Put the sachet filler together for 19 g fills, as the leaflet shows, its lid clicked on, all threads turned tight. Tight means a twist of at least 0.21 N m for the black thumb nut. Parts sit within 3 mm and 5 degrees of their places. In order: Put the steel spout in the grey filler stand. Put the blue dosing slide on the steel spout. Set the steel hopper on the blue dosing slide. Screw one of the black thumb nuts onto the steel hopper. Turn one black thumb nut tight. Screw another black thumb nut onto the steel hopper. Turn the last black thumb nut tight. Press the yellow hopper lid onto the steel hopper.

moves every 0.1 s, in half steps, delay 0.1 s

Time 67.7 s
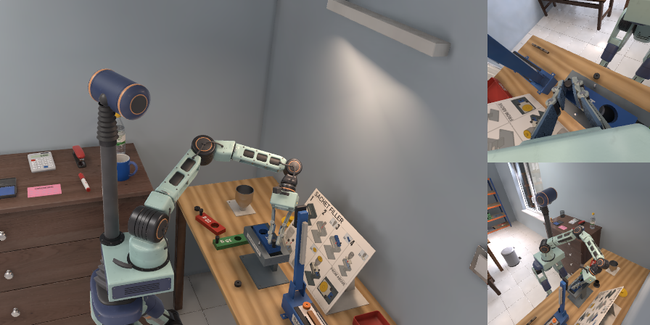C528 R556776618479570432406506535016e483717668

R504508500497500508500
R504508500497500508500
R503508503499500507500
R501510502500500504500
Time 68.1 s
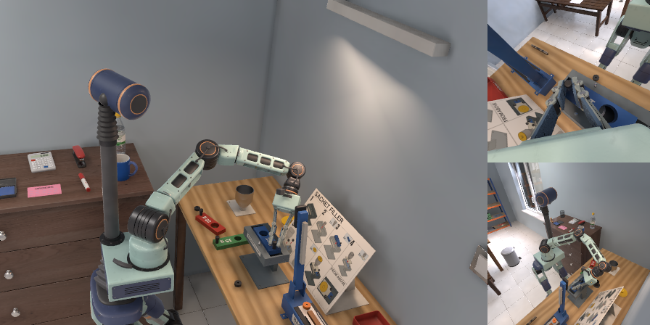C528 R557779618475567430406501535016e487721668

R500510500
R500510500
R500506500
hold
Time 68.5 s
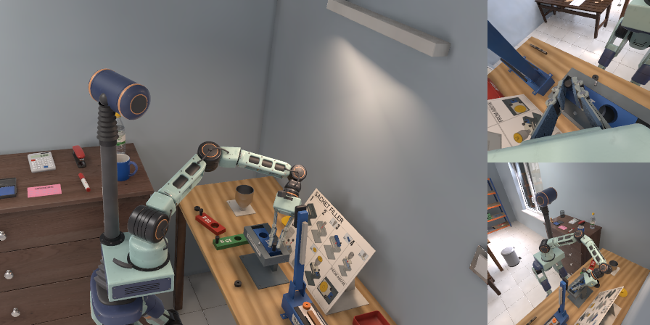C528 R557781618473566430406499535016e488723668

hold
R500502500500500500518
hold
hold
hold
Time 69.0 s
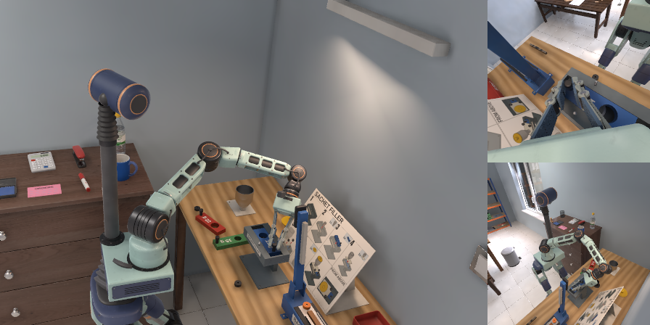C528 R557781618474567430406499535022e488723668

hold
hold
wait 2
R504484509
R510466522500498500500
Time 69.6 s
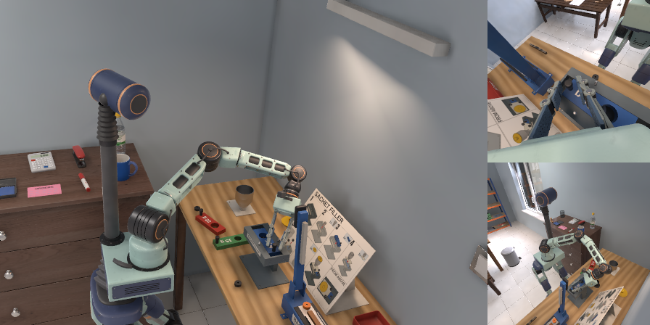C528 R557781618474567430406499535035e488723668

R525458539498482501500
R540460554498462501500e476494511
R540474568498448501500e455494523
R535486576499442498500e437488526
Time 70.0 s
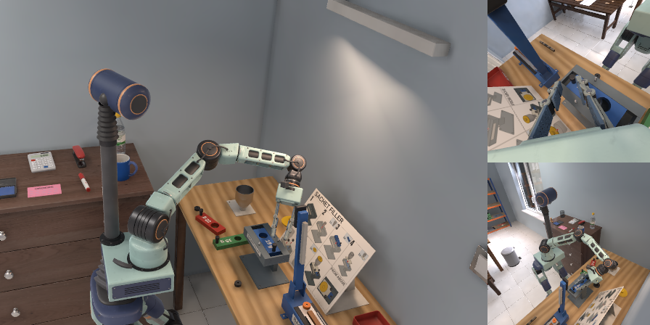C528 R563773626484566427402499521035e487721668

R528494582499438498500e425484528
R520500579497440499507
R516504578499438498500
R512504576499438498518
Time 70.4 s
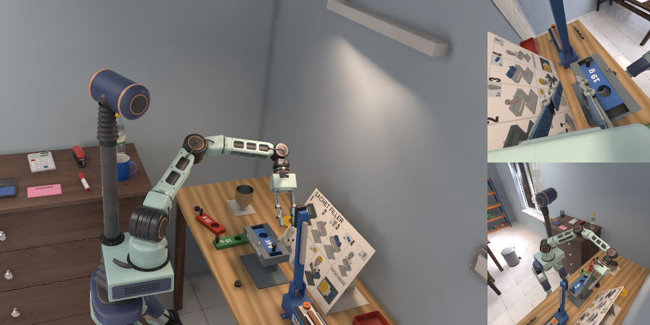C528 R569771643518565426403499476035e472718673

R508504575499438498500
R505506573499440498514e420470499
R502508572499438498500e422468494
R501506570501440497514e433462484
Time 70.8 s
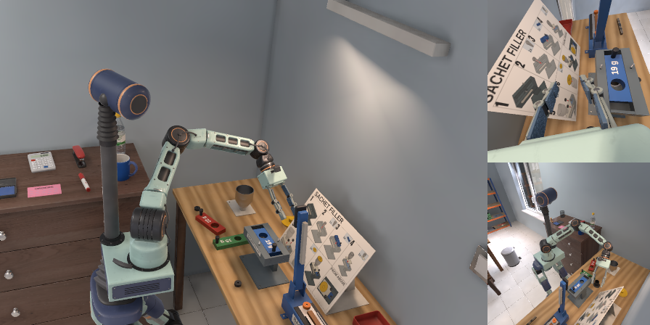C528 R572773660550564442424499435058e454711675

R500506568501440497500
R498508567501438497513
R494508564501438497500
R493508562501440497511
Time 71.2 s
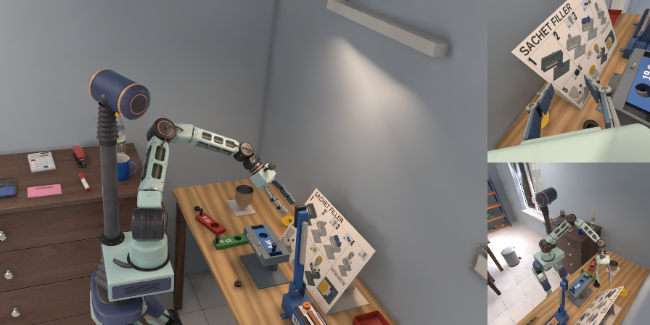C528 R572774675572563470462500408078e442702670

R493508562501440497500
R492508561501440497511
R489508558502440499500
R486508557502440499511
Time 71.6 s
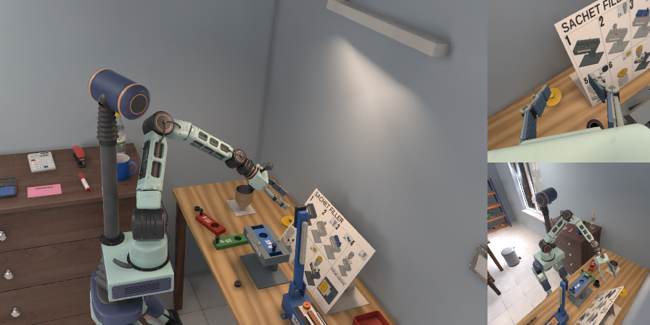C528 R571777688578562505506499400095e442691661

R487508554502440499500
R486508550502442499509
R484506547502446499500
R483504545504446498509e589478431
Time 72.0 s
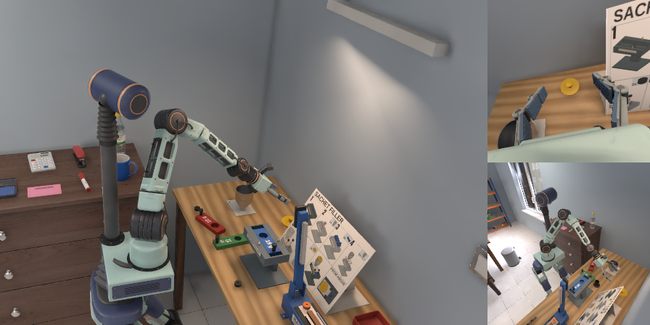C528 R567779700569561538549499413111e456680647

R482506543504444498500e588488438
R481506541502444499508e580502455
R478510543503442501500e571514472
R473512543503440501500
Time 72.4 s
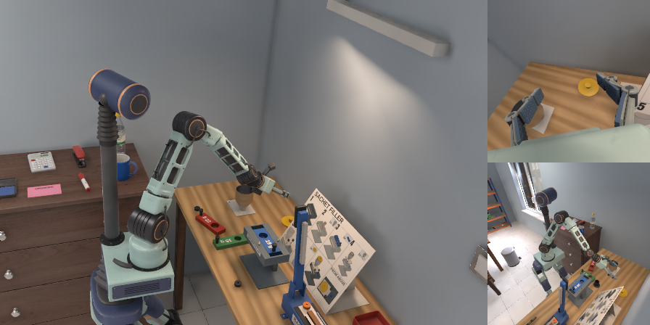C528 R563781710549560564580499440125e473677636

R472514539501440502500
R470514536501440502500
R468516532503442501500
R462516533502440499500
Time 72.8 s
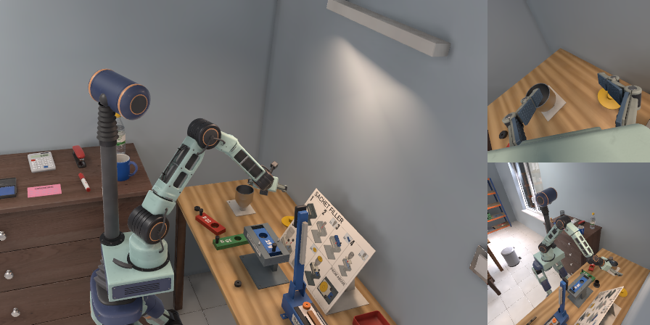C528 R556783719515559579598500482125e486684635

R458514532502440499500
R452514530503440501500
R447516524503444501500
R442516518503446501500
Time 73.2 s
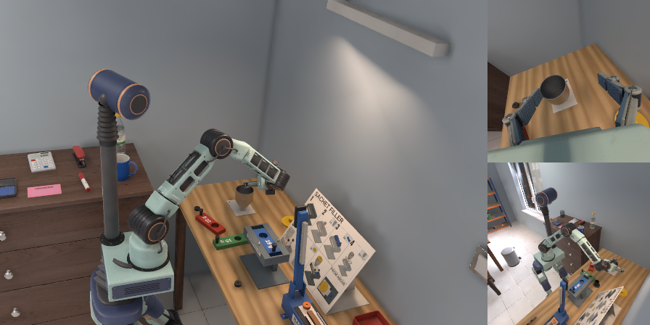C528 R547787726478559578596500527125e497696640

R444512512503454501500
R453510508503468501500
R471506504503484501500
R489502501500494500500
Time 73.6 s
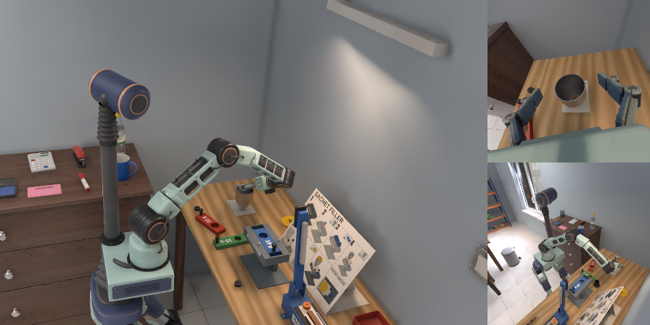C528 R536790729453558567582500558125e502705645

hold
hold
hold
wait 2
R500514504
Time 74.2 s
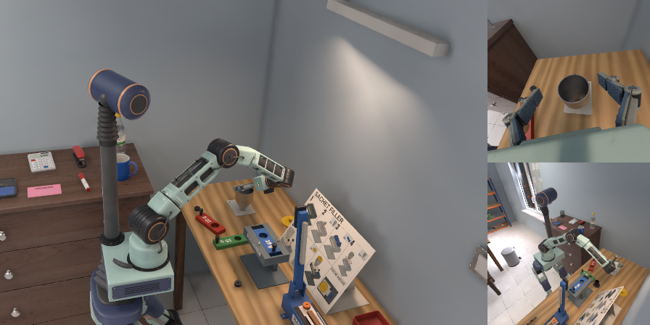C528 R534790729451558566580500560125e502706646

R499530507
R498538510
R497538508503502501487
R497538508
